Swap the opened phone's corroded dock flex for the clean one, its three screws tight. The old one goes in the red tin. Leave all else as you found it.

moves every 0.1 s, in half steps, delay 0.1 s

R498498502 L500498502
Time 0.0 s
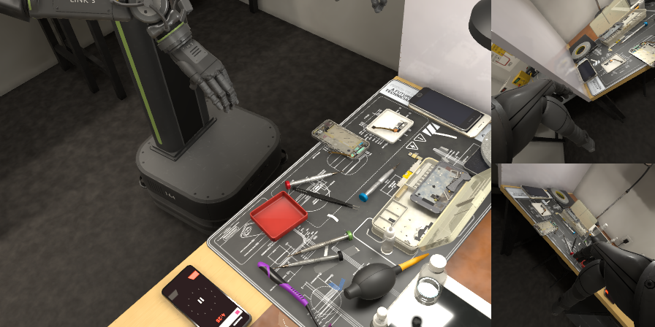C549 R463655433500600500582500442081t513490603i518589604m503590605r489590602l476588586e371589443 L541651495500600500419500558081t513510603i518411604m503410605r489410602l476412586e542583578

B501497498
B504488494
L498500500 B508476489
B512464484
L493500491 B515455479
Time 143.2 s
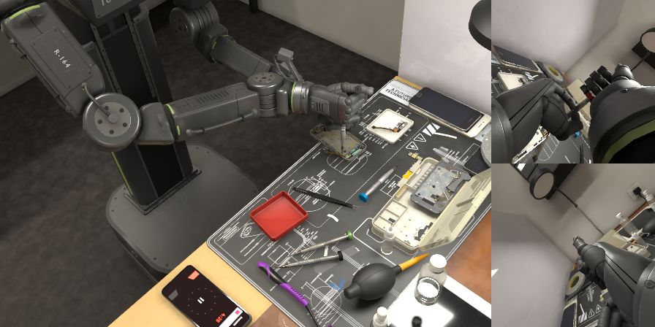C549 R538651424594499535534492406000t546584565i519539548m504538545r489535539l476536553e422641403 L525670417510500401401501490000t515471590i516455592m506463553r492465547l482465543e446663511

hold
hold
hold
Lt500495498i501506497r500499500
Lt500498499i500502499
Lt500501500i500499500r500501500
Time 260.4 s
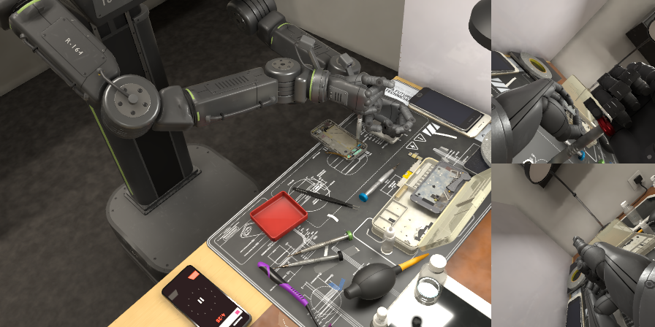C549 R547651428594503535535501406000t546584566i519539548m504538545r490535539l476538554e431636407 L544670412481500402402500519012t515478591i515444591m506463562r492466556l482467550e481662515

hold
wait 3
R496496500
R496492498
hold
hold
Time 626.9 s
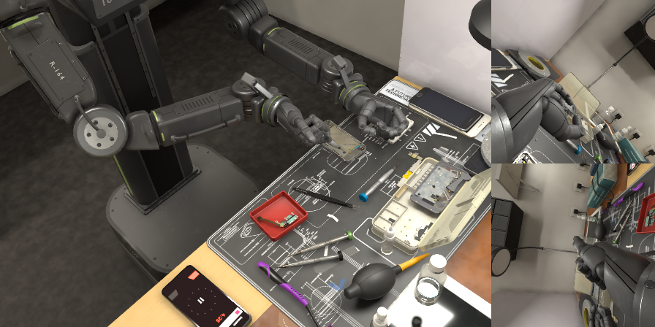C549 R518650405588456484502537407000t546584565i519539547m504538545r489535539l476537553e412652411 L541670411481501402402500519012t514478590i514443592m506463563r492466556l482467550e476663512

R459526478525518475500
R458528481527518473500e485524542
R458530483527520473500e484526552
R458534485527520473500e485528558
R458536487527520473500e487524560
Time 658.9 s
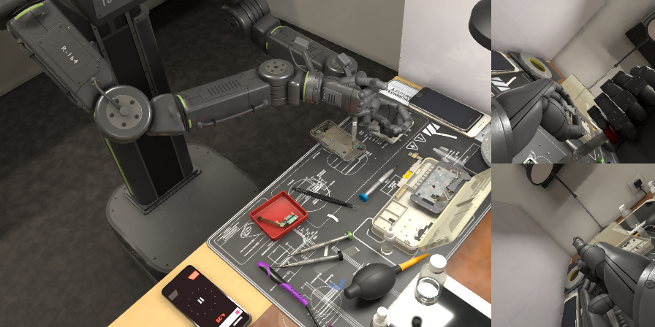C549 R544651427594505535535499406000t546584565i519539547m504538545r489535539l476537553e427640407 L543670412481501402402500519012t514478590i514443592m506463563r492466556l482467550e477663513

hold
R498496500
R496494500
hold
R494498501
R494500501
hold
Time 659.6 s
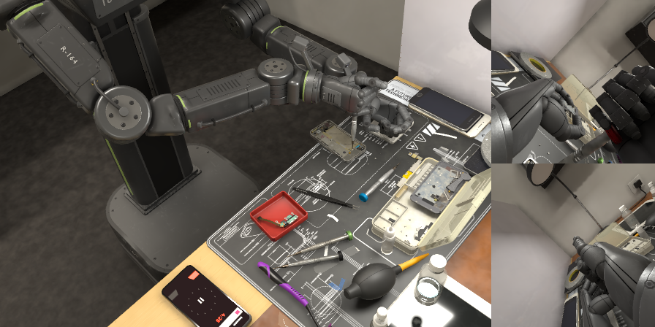C549 R543651427594505535535499406000t546584565i519539547m504538545r489535539l476537553e426640407 L543670412481501402402500519012t514478590i514443592m506463563r492466556l482467550e477663513

hold
R498500502
hold
R500498504
hold
hold
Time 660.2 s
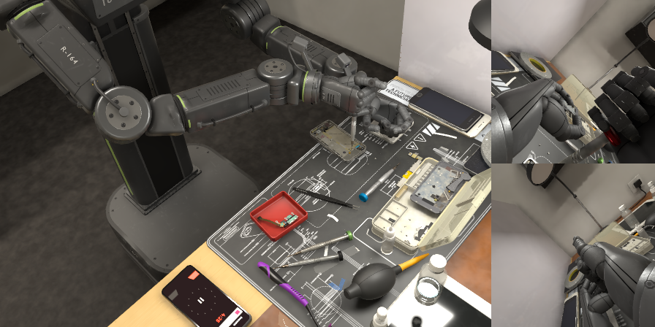C549 R543651427594505535535499406000t546584565i519539547m504538545r489535539l476537553e426641407 L543670412481501402402500519012t514478590i514443592m506463563r492466556l482467550e477663513

hold
hold
hold
hold
hold
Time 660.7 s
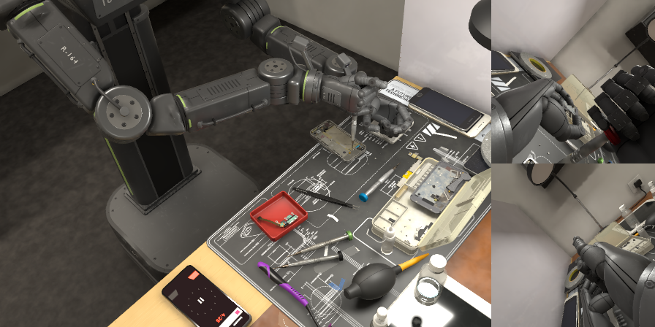C549 R543651428594505535535499406000t546584565i519539547m504538545r489535539l476537553e427641407 L543670412481501402402500519012t514478590i514443592m506463563r492466556l482467550e477663513

hold
R500500500
hold
R500498500
R500498500
hold
R500498500
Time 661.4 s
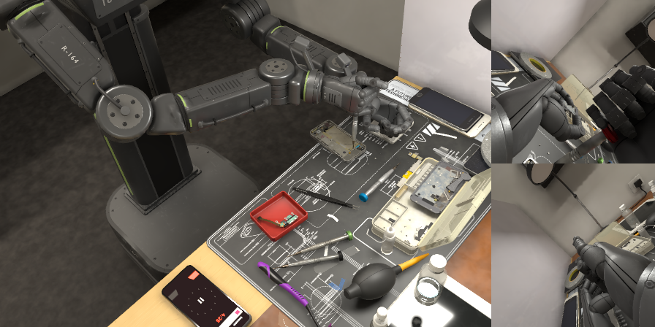C549 R544651427594505535535499406000t546584565i519539547m504538545r489535539l476537553e427641408 L543670412481501402402500519012t514478590i514443592m506463563r492466556l482467550e477663513

hold
R500498498
hold
hold
hold
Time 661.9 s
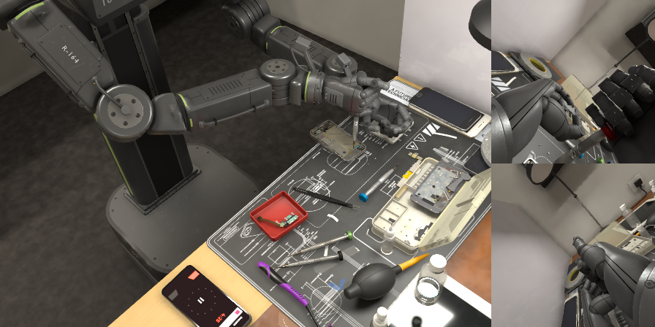C549 R544651427594505535535499406000t546584565i519539547m504538545r489535539l476537553e427640408 L543670412481501402402500519012t514478590i514443592m506463563r492466556l482467550e477663513

hold
hold
hold
hold
hold
hold
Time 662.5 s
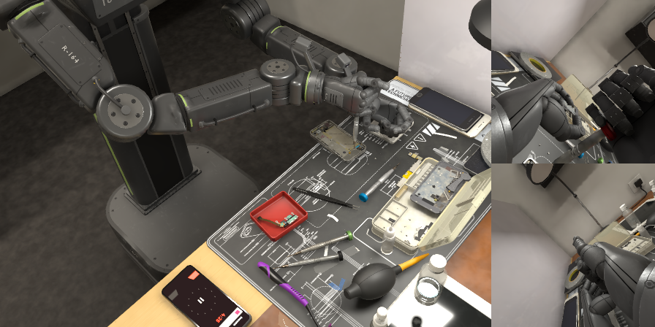C549 R544651427594505535535499406000t546584565i519539547m504538545r489535539l476537553e427640408 L543670412481501402402500519012t514478590i514443592m506463563r492466556l482467550e477663513

hold
R498496500
hold
R500496498
hold
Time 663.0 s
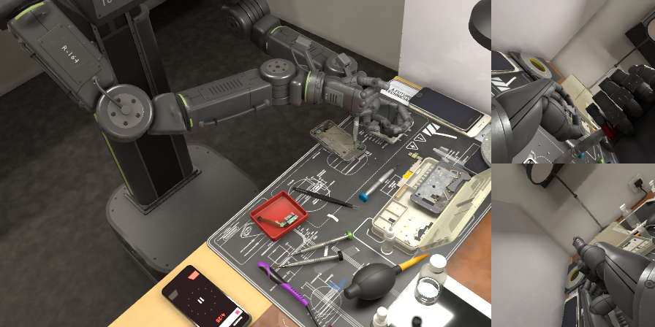C549 R544651427594505535535499406000t546584565i519539547m504538545r489535539l476537553e427640408 L543670412481501402402500519012t514478590i514443592m506463563r492466556l482467550e477663513

R498500496
hold
hold
hold
hold
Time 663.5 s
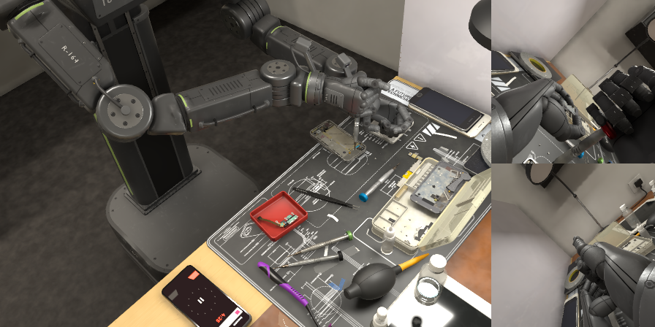C549 R544651426594505535535499406000t546584565i519539547m504538545r489535539l476537553e427640408 L543670412481501402402500519012t514478590i514443592m506463563r492466556l482467550e477663513

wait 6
R498500502
hold
hold
R496498500
hold
R494498501
hold
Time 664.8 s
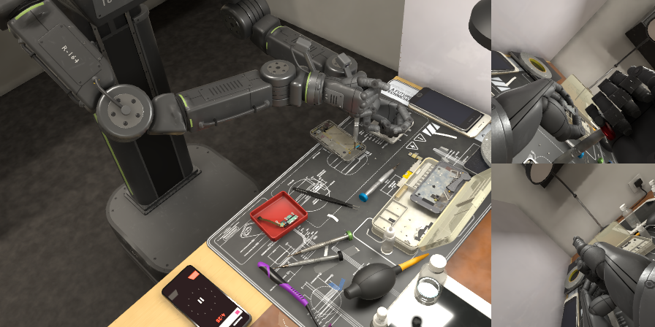C549 R544652427594505535535499406000t546584565i519539547m504538545r489535539l476537553e427640408 L543670412481501402402500519012t514478590i514443592m506463563r492466556l482467550e477663513

hold
hold
hold
hold
hold
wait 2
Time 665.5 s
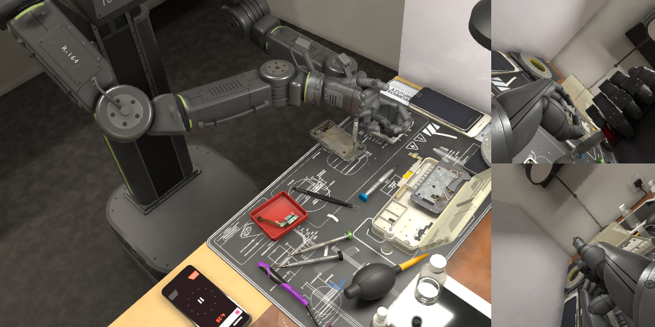C549 R544652427594505535535499406000t546584565i519539547m504538545r489535539l476537553e427641408 L543670412481501402402500519012t514478590i514443592m506463563r492466556l482467550e477663513

R500496500
R498492500
R498488500
hold
hold
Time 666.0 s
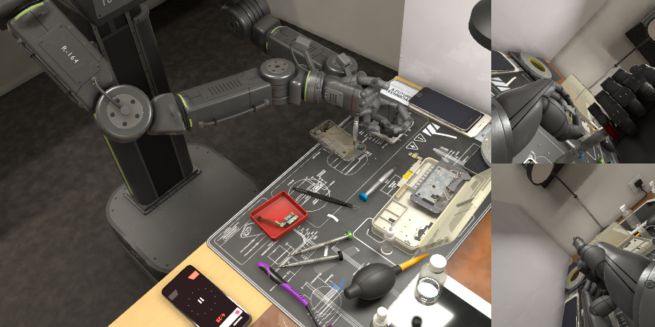C549 R544651427594505535535499406000t546584565i519539547m504538545r489535539l476537553e427640407 L543670412481501402402500519012t514478590i514443592m506463563r492466556l482467550e477663513

R498496498
hold
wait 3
R491494493506502497500
R486492483511506493500
R478490470521508488500e483508492
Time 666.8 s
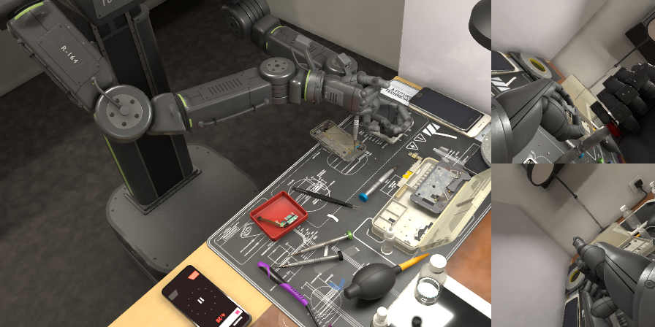C549 R544650426594505535535499406000t546584565i519539547m504538545r489535539l476537553e427640407 L543670412481501402402500519012t514478590i514443592m506463563r492466556l482467550e477663513

R473488461526510483500
R469490455532512480500
R466494454534512478500
R465498454534512478500
R463502454532514478500
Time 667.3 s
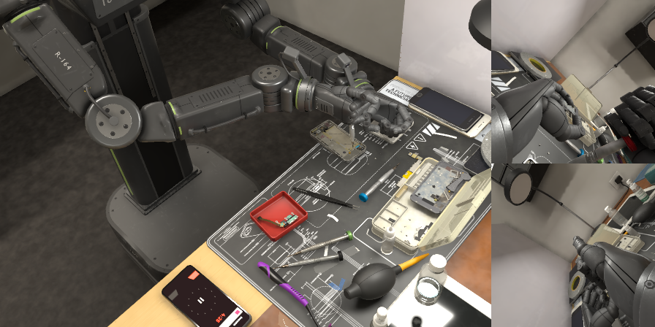C549 R538648417596486526528516405000t546584565i519539547m504538545r489535539l476537553e420644406 L543670412481501402402500519012t514478590i514443592m506463563r492466556l482467550e477663513

R463508456532514478500
R463510458532514478500
R463514458534512478500e476516505
R461516460534512478500
R463518462534512478500
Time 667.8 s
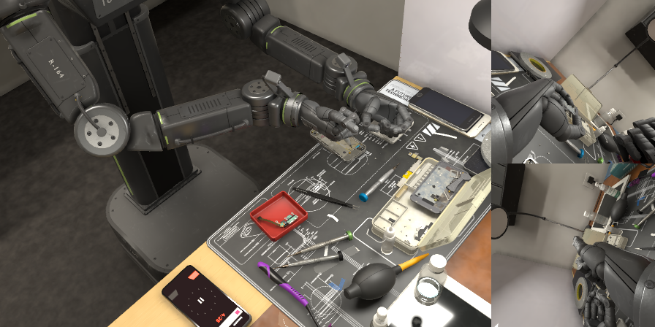C549 R532649408594468513523533409000t546584565i519539547m504538545r489535539l476537553e415648407 L543670412481501402402500519012t514478590i514443592m506463563r492466556l482467550e477663513

R464522464532514478500
R466526464532514478500
R466528466532514478500
R466532470534512478500
R465534472534512478500
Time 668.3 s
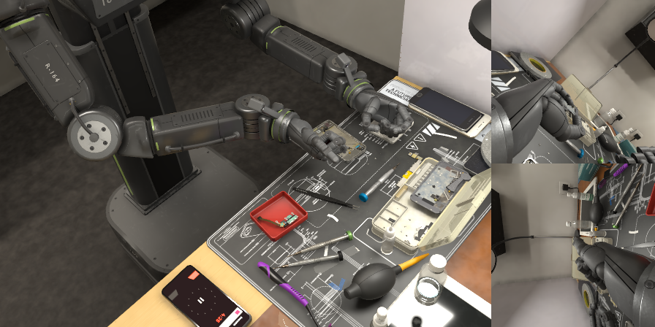C549 R524654399588453494522551417000t546584565i519539547m504538545r489535539l476537553e410652410 L543670412481501402402500519012t514478590i514443592m506463563r492466556l482467550e477663513

R465538474534512478500
R467538476532514480500e493510513
R474534481526512483500e497506510
R480526486521510488500 L498498500
R487516491513506492500
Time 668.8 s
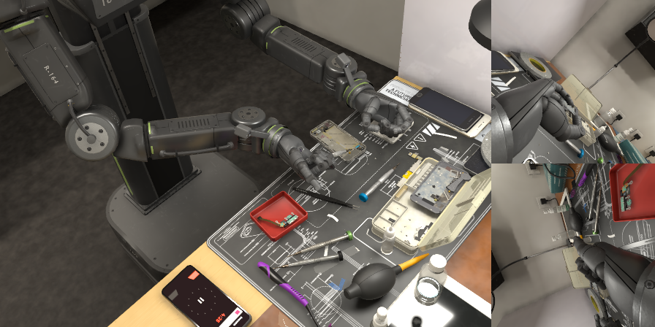C549 R517661393579444475524566429000t546584565i519539547m504538545r489535539l476537553e408655413 L543670412481501402402500519012t514478590i514443592m506463563r492466556l482467550e477663513

hold
R496500500
hold
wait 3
R498502502
R500504504
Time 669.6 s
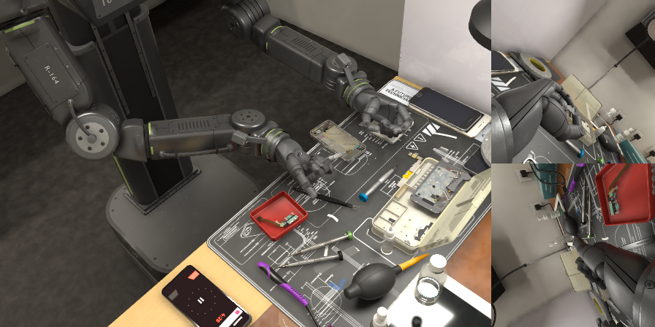C549 R516663392576443469524569432000t546584565i519539547m504538545r489535539l476537553e408655414 L543670412481501402402500519012t514478590i514443592m506463563r492466556l482467550e477663513

R501504506
hold
hold
hold
hold
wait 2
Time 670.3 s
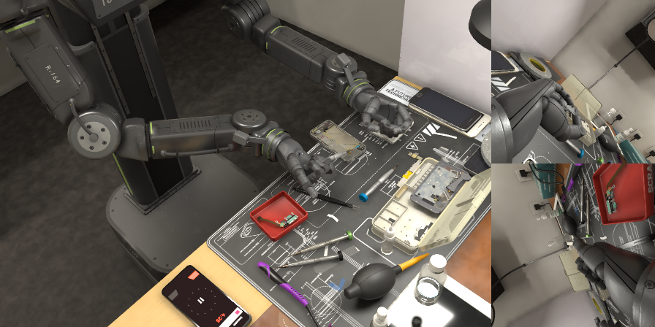C549 R516664392576443469524569432000t546584565i519539547m504538545r489535539l476537553e408655415 L543670412481501402402500519012t514478590i514443592m506463563r492466556l482467550e477663513

hold
hold
hold
R498500502
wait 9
R500498502
hold
hold
hold
hold
hold
hold
hold
hold
R498498500
R498496498
R496492498
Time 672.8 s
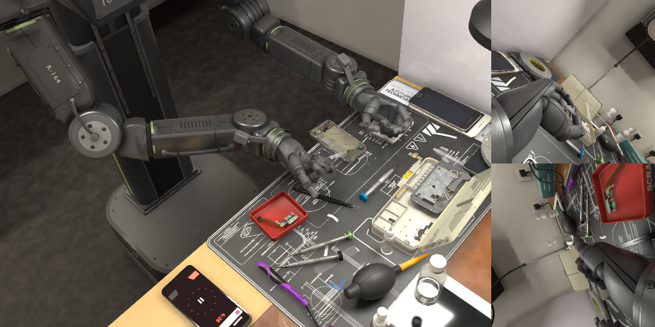C549 R516664393576443469524569432000t546584565i519539547m504538545r489535539l476537553e408655415 L543670412481501402402500519012t514478590i514443592m506463563r492466556l482467550e477663513

R496490498
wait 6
R498498500
hold
hold
R502488504494498503500
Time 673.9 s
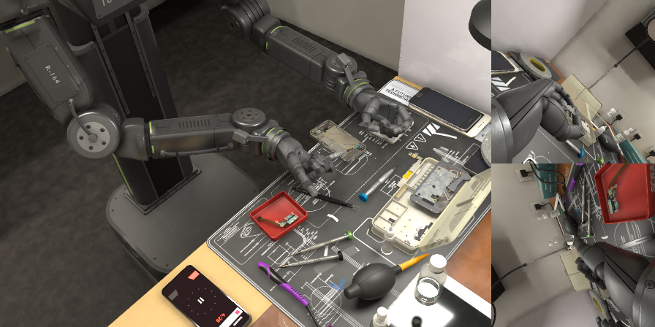C549 R516663392576443469524569432000t546584565i519539547m504538545r489535539l476537553e408655415 L543670412481501402402500519012t514478590i514443592m506463563r492466556l482467550e477663513

R509478507489494507500
R516468512479492512500
R522460518474490517500
R527456523468488520500
R529456527466486520500
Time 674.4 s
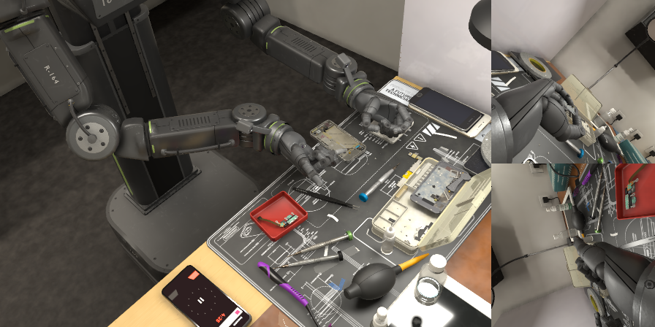C549 R519658395582446480522562425000t546584565i519539547m504538545r489535539l476537553e408654413 L543670412481501402402500519012t514478590i514443592m506463563r492466556l482467550e477663513

R529460529466486520500
R528462531468488520500e516482478
R528466533468488520500
R528468533466488520500
R528472535466486522500
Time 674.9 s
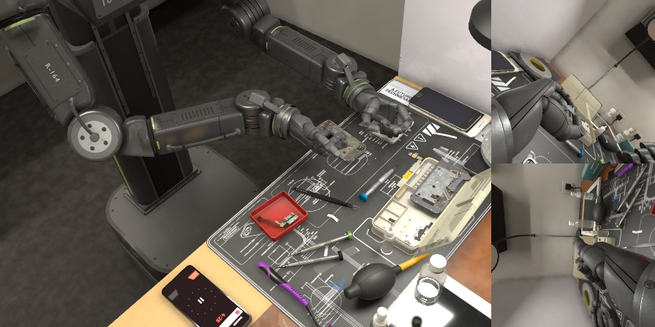C549 R526650402590457500522546414000t546584565i519539547m504538545r489535539l476537553e411651409 L543670412481501402402500519012t514478590i514443592m506463563r492466556l482467550e477663513

R526474537466486522500
R527478539468486522500
R527480539468488520500
R525486539466488520500
R522488538466488520500
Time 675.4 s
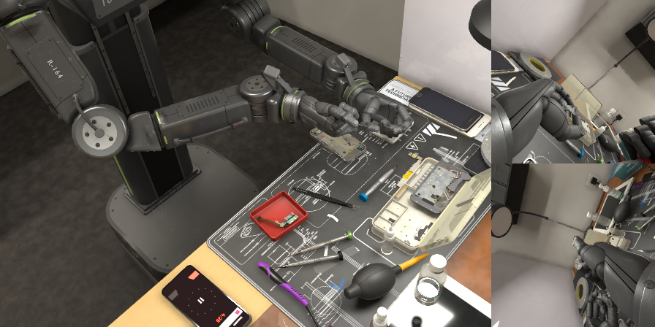C549 R533646410595473517524527407000t546584565i519539547m504538545r489535539l476537553e415648406 L543670412481501402402500519012t514478590i514443592m506463563r492466556l482467550e477663513

R520492538466486520500e522474483
R520494538468486522500e524472483
R519500540468488522500e524472485
R517502540468488520500
R514504533472490517500
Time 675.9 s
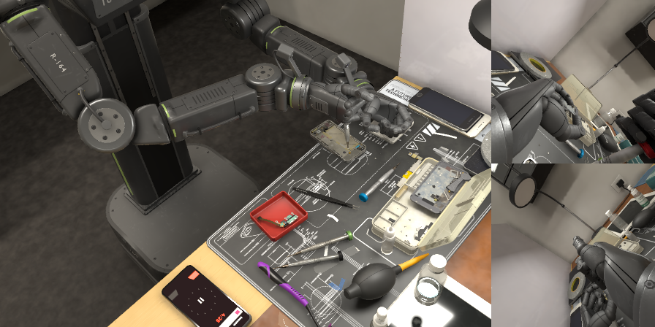C549 R538646419595494530530508405000t546584565i519539547m504538545r489535539l476537553e420643403 L543670412481501402402500519012t514478590i514443592m506463563r492466556l482467550e477663513

R511502525478492515500
R506502515487494510500
hold
hold
hold
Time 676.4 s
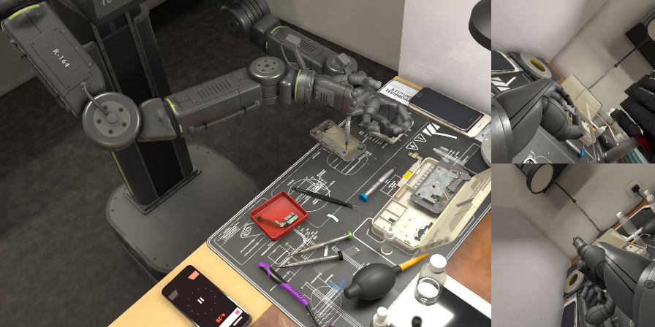C549 R540647423594505534535499406000t546584565i519539547m504538545r489535539l476537553e423640402 L543670412481501402402500519012t514478590i514443592m506463563r492466556l482467550e477663513

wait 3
R480490486 L494498497t500495500i500505500
R462482470 L491498495t500495498i501505498m500500499r500500499
R440478451 L487498491t500498500i500502500m499500500
R425480440 L485498490t500500499i500502499
R416482435e419488439 L482498486t501494498i502507497m500500498r500500498l500499498
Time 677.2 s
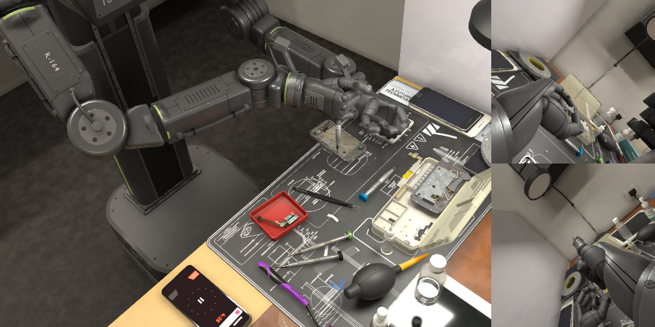C549 R533645418594506534534499406000t546584565i519539547m504538545r489535539l476537553e418639397 L542670411481501402402500519007t514474590i515447591m505463562r492466555l482467550e477663512

R414486433e415484441 L482498486t500498501i500501501m501500500r500500501l500499500
R414488433e411482448 L482498486t501496499i501504499m500500499r500500499l500500499
R414492433e408482454 L484498486t500502501i499497502m500500501r500500501l500500501
R414494435e407480460 L484498488t500502501
R412496436e406476467 L484498488i499497501m500500501l500500501
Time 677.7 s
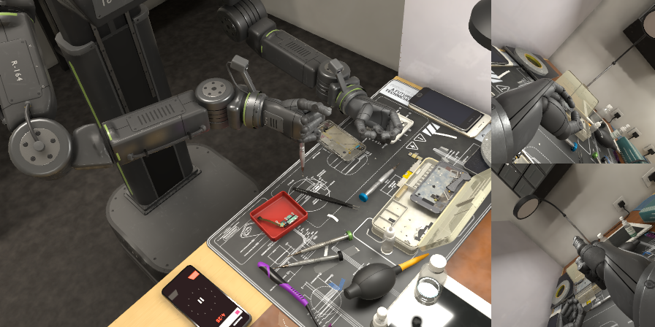C549 R513642402594506534534499406000t546584565i519539547m504538545r489535539l476537553e396635384 L538670408481501402402500519003t515472590i515449591m505464562r492466555l482467549e475663511

R412494434 L487498489
R412496434 L487498489
R412498436 L489498491
R414498435 L489498493
R414498435 L491498493
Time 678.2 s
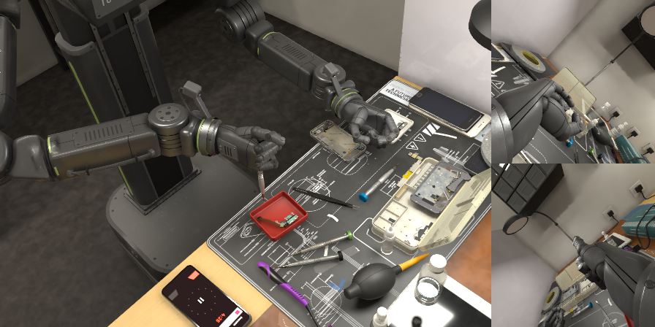C549 R497642389594506534534499406000t546584565i519539547m504538545r489535539l476537553e379630379 L536670405481501402402500519005t515473591i515448591m505464562r492466555l482467550e474663509

R416498437502500500500 L491498495
R421500443 L493498495
R430500450 L494498497
R445500460 L494500497
R461500472 L494500497
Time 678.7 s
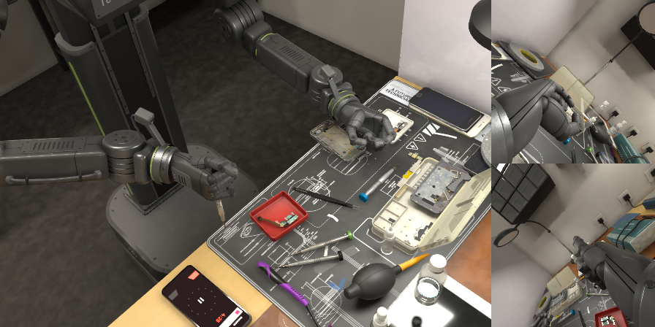C549 R479642375594505535535500406000t546584565i519539547m504538545r489535539l476537553e359623380 L534669404481501402402500519005t515473591i515448591m505464562r492466555l482467550e473663509

R478498484
hold
hold
L500498502
hold
hold
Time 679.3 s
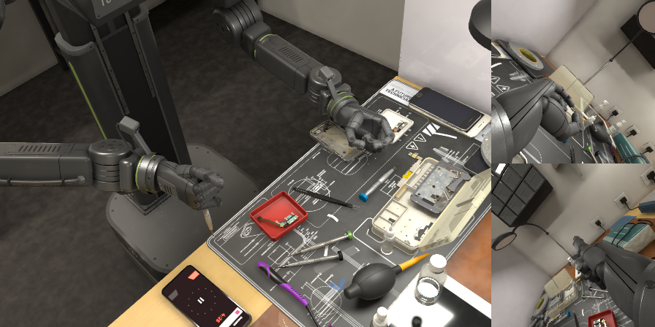C549 R476642373594505535535500406000t546584565i519539547m504538545r489535539l476537553e356622380 L534670403481501402402500519005t515473591i515448591m505464562r492466555l482467550e473663508

hold
hold
L500498504
R500498504
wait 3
L500498502
R500490502e504490498 L500490502e502492500
R500476502e504476498 L500476502e502476500
